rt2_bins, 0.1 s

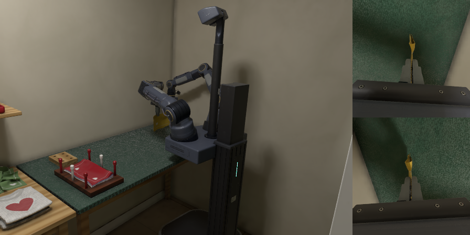R 602 -237 147, 0 0 -100, -99 -14 0, 2. L 578 -79 147, 0 1 -100, 99 14 0, 2. Base. Camera -951 1183 680, 70 -67 -27, -68 -73 4

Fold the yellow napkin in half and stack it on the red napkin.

0 122 139 140 127 128 134 254 117 137 140 129 128 135 255 128 128 128
